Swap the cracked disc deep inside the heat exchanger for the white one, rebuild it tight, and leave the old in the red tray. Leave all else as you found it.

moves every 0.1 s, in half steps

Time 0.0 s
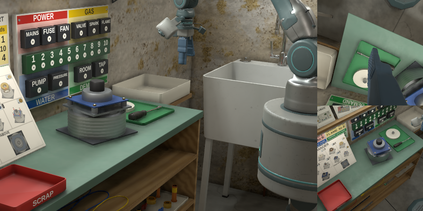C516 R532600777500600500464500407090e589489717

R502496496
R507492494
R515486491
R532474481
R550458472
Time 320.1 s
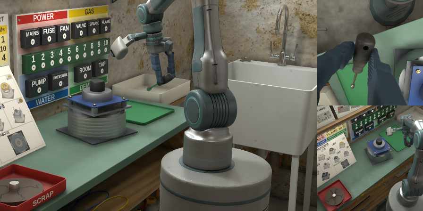C516 R512607725522597497416518449032e537505651

R527436492486440476500
R517438501488440473500
R507438505491440472500
R496438509494440473500
R487438510496440474500
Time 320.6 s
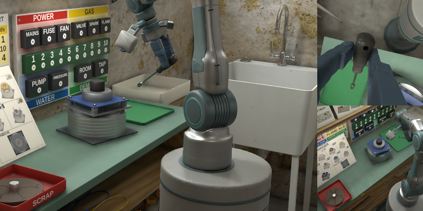C516 R515592726543590505458525413032e537505647

R477440512499440473500
R466442513503440473500
R456444515505438474500
R449444512507438475500
R439444510509438475500
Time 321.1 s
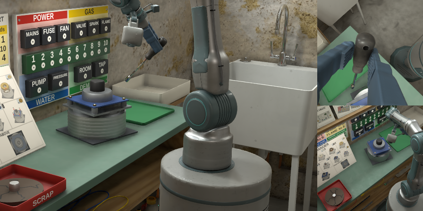C516 R506578730553578533516529406032e536504643

R431446509510438478500
R423448505512436479500
R417450500515436480500
R410454495517436481500
R407462492519436482500
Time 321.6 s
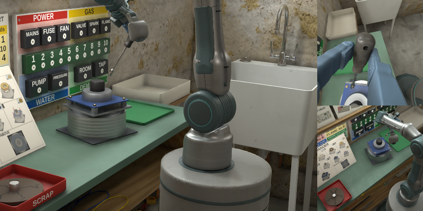C516 R486565731538563567568530433032e538503637

R403470487520436485500
R403476481521434487500
R401482476520434489500
R403488472522434490500
R405504469523434493500
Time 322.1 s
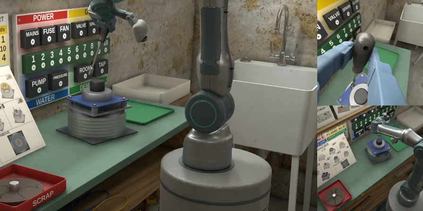C516 R460560727500546589595527487032e544503633

R413522468522438494500
R440552473514456498500
R468572484507476499500
R489568495502490501500
R498544499
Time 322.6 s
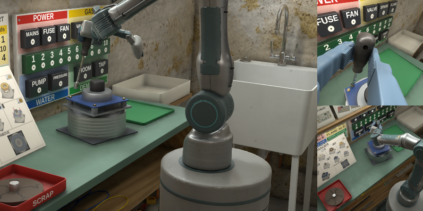C516 R446573722471536589595524522031e542503633

R504518500
R505504498500500500500
hold
hold
hold
hold
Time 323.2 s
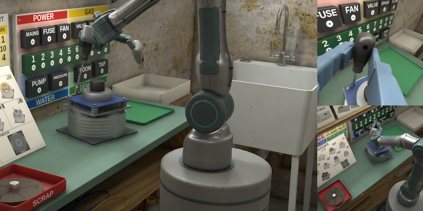C516 R447575722470536589595524522031e541503634

R491502500502490501500
R482508501504480502500
R481508498502482501500
R485504494
R490502493
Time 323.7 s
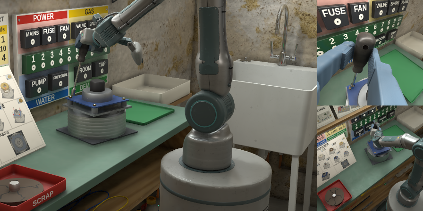C516 R443577722461535586592524532031e541503634

R495504496
R499506497
R501506498
R497502497
R493500495
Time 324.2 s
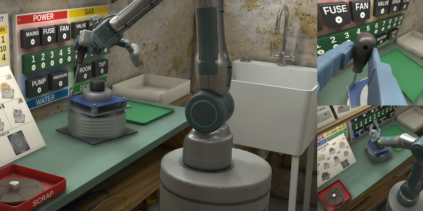C516 R442579721462535586592524532031e539503635

R490500493
R488498492500500500500
R484496491501500498500
R479494488502500496500
R473492486504498491500
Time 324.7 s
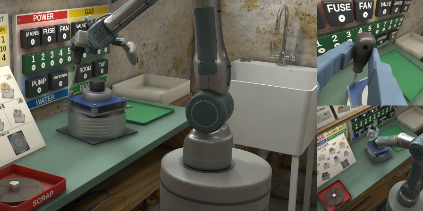C516 R439578720464535587593518531031e536503636

R468490484508498488500
R467492485508498486500
R471492487508500486500
R481494489507504490500
R490498493505508493500
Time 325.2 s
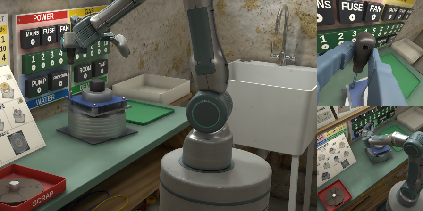C516 R432577716470534589595501531031e528505637

R500498496503518497500
R503500497500528500500
R505500498500534500500
R506502496502536501500
R506502496502536501500
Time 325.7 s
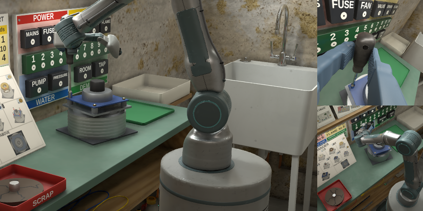C516 R432577715492534594600499509031e517507638

R506502496502536501500
R506502496501536503500
R506502496501536503500
R503502497502536501500
R503502497502532501500
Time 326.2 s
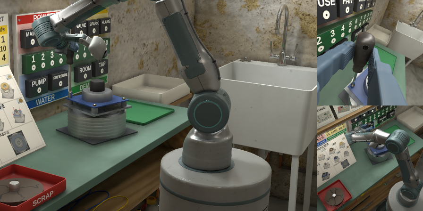C516 R432577714521534592598499478031e503513639

hold
R504502502501502503500
hold
R503502503500496500500
hold
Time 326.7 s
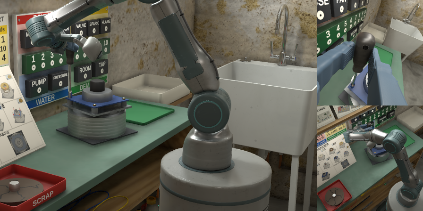C516 R433577714526534590596499473031e500515640

hold
R504494502
R504486502
R511480500
R521478498
